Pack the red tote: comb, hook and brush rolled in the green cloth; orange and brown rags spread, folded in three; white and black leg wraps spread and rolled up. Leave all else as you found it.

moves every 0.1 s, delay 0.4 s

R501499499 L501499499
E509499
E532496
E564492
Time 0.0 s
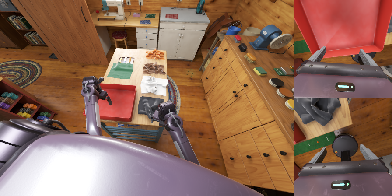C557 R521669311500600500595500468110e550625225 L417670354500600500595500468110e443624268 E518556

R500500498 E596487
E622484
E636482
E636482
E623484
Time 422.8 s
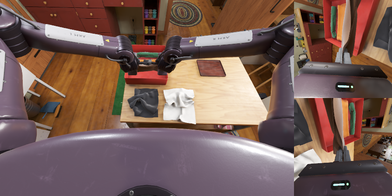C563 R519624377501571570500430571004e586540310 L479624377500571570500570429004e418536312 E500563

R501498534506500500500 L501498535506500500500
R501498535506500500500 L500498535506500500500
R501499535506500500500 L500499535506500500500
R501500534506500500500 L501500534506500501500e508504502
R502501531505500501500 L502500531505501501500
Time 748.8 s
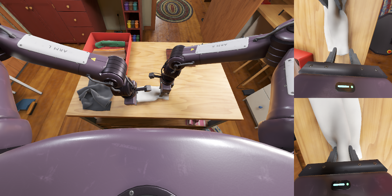C563 R519648337486599501501499600035e586542311 L482633322514594531499531405040e407536311 E500563

R497501488502500500500
R498502488502500500500
R499505491e502496498
R499508494e501498499
R499508495
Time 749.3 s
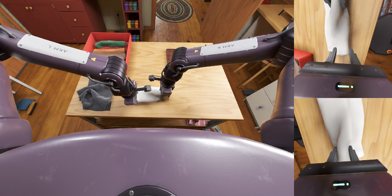C563 R518646332486599506501494600035e589541310 L482633322514594531499531405040e407536311 E500563

R499508495499500500514
hold
R500503500
hold
hold
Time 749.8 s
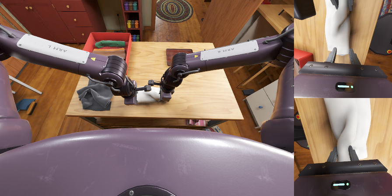C563 R518648327486599507502493600035e589542310 L482633322514594531499531405040e407535311 E500563

hold
R500502502500500500513
hold
hold
hold
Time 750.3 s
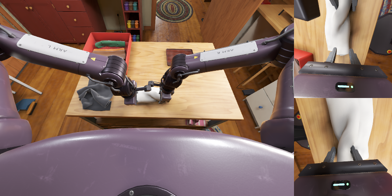C563 R518648327486599507502493600049e589542310 L482633322514594531499531405040e407535311 E500563

R500502501500500500513
R500501501
hold
hold
hold
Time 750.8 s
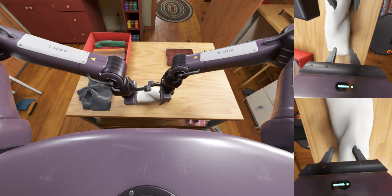C563 R518648327486599508502493600075e589542310 L482633322514594531499531405040e407535311 E500563

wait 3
R499500501500500500503
R499494500502500500500
R500486500503500500505
R500483499504500500500
R500483499505500499497
R499485495507500500500
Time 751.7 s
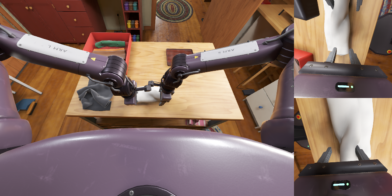C563 R518647327486599509502491600075e590541309 L482633322514594531499531405040e407535311 E500563

R498487491510500500500
R497488489511500500497e498488498
R497489490510500500500
R498494494506500500497
hold
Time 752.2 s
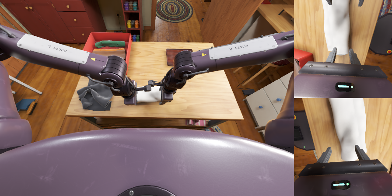C563 R518637324486597521502479598077e592536307 L482633322514594531499531405040e407535311 E500563

R500502502500500500497
hold
R501502501500500500497
hold
R500502501500500500497
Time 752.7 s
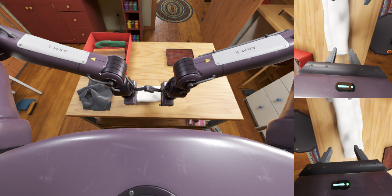C563 R517633321486594531502469595068e592534307 L482633322514594531499531405040e407535311 E500563

hold
R500502501499500499497
hold
R499501502500500500497
hold
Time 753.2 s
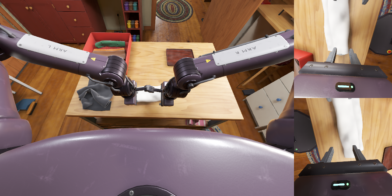C563 R517633321486594532502468595062e592534307 L482633322514594531499531405040e407535311 E500563

R500502501500500500497
hold
R500502501500500500497
hold
R500502502500500500496
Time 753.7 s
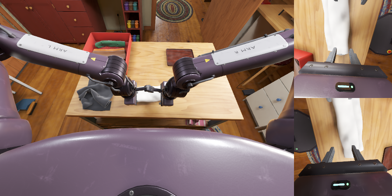C563 R517633321486594531502469595053e591534307 L482633322514594531499531405040e407535311 E500563

R501506505 L500506502
R502512508499500500497 L500513503500500500503
R502516510 L501517504
R501516512500500500500 L501517504
R501516511 L500516503e505504503
